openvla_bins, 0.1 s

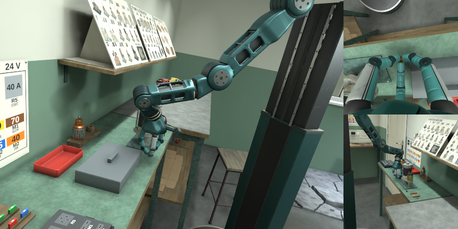R -86 147 895, -18 92 34, -74 9 -66, 7, tips 0 -11 151, 11 6 152, -10 6 151. Base. Camera 462, 18 -94 -31

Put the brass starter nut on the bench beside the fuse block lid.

127 134 128 126 132 129 27 128 128 128 128 128 128 128 128 128 128 128 128
